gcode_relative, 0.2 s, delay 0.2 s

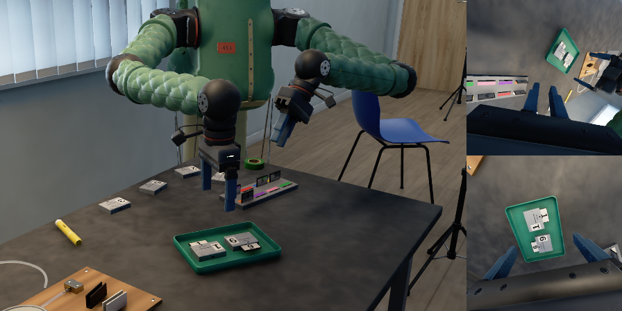R 1061 -326 130, 0 0 -100, -99 -16 0, 110. L 903 -127 191, 30 -51 -81, 41 -69 59, 20. Camera 2129 -633 615, -90 29 -33, 29 96 3

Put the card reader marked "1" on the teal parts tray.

M2
